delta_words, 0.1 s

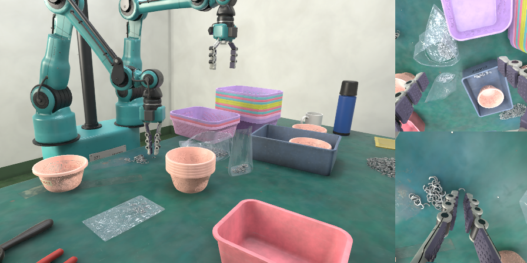R -156 356 953, 0 100 -4, 99 0 -15, 11. L 101 71 1101, 0 100 0, 67 0 75, 116. Camera 1143, 1 29 96, 100 -2 0

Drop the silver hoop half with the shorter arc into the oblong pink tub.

R left 1 down 2 near 1 cw 2 open 6 L right 0 tipaway 0
